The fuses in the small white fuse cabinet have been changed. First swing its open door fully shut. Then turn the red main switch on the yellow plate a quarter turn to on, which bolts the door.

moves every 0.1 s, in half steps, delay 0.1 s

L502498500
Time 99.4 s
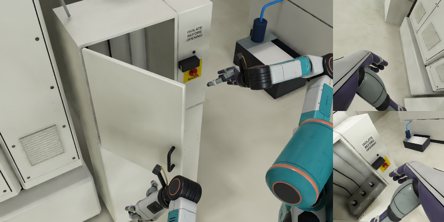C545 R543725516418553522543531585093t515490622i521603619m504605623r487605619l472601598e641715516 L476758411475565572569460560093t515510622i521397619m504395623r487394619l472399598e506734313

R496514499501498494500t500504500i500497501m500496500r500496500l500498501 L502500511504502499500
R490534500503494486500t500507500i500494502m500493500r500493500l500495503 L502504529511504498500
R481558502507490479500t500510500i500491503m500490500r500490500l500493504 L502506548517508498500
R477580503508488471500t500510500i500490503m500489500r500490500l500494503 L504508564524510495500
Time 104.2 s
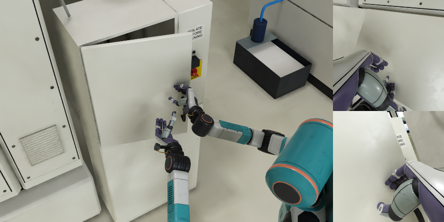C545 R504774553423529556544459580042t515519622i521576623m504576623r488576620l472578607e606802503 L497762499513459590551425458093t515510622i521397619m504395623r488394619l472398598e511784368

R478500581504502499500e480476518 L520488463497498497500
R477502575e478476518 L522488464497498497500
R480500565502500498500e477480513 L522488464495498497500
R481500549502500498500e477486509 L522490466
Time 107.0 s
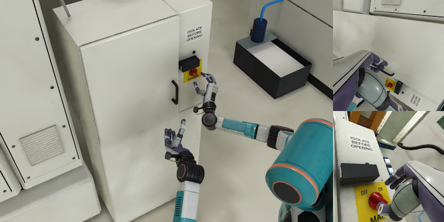C545 R536792591450500587562430535042t515519622i521576623m504576623r488576620l472578607e616800505 L504758485509465593549421465093t515510622i521397619m504395623r488394619l472398598e510786358

R493498513500500498500t500501500i500497500m500497500r500498500l500492501
R484498525t500505500i500494500m500494500r500495500l500489501
R481498529m500494500r500495500
R484498527t500504500i500494500m500494500r500495500
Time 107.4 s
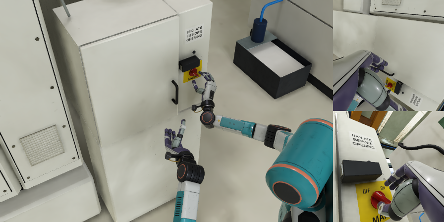C545 R533791596450500587561429535034t515522622i521571623m504571623r488572620l472568608e611799506 L504758485509465593549420465093t515510622i521397619m504395623r488394619l472398598e510786358

R491496523t500504500i500494500m500494500r500495500
R494498517t500504500i500494500m500494500r500495500l500497500
R491500512t500504500i500494499m500494499r500495500l500494500
R488500508t500505500i500494499m500494500r500495500l500492500
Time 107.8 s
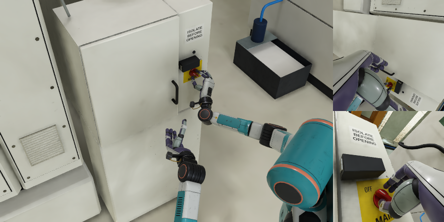C545 R532791600450500587561429535022t515527622i521563623m504564623r488566620l472564608e607798507 L504758485509465593549420465093t515510622i521397619m504395623r488394619l472398598e511786358

Rt500505500m500494500r500495500l500492499
Rt500505500m500495500r500495500l500492499
Rt500505500i500498500m500499500r500495500
Rt500505500i500497499r500495500l501498500
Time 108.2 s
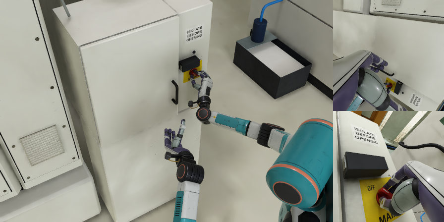C545 R531791601450500587561429535012t515533622i521560622m504559624r488560620l472554607e606798507 L504758485509465593549421465093t515510622i521397619m504395623r488394619l472398598e511786358

Rt500505500i500496499r500494500l501499500
Rt500505500i500502500r500499500
Rt499505500i500505501
R502500498498500502500t501511496i499499500m500496499r500496499l500504501
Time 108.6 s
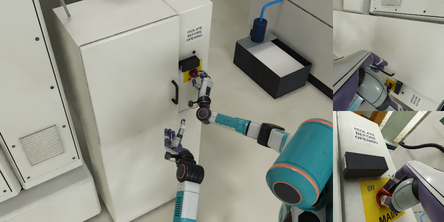C545 R531791601450500587561429535009t515537623i521561622m504560624r487559620l473554607e606798507 L504758485509465593549421465093t515510622i521397619m504395623r488394619l472398598e510786358

R504498501491500514500t503526486i499488496m500490495r501493497
R504496501484502527500t506538474i499478492m501485493r501490496
R504496501483502533500t506539472i499478491m501485492r501491496
R504496499483500533500t505538474i498476491m501485493r501494498l500499500
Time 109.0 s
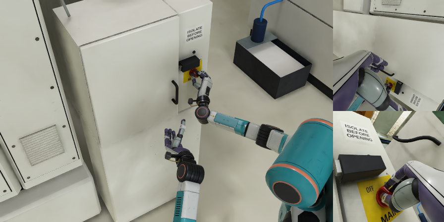C545 R531791601451500587572444541003t517541621i523560622m504558623r488556619l473558608e604800505 L504758485509465593549420465093t515510622i521397619m504395623r488394619l472398598e511786358

R504494499481500533500
R504494499481500533500
R504496501481500533500t504538473r500495498
R504496501481500533500
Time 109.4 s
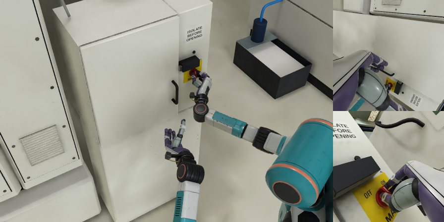C545 R532791601450501587583470548003t518540621i522560622m504557623r488555619l473556607e601802503 L504758485509465593549420465093t515510622i521397619m504395623r488394619l472398598e511786358

R504496499481500533500
R504496499483500533500
R504496501483500533500e479514483
R504496501481500533500e466522470
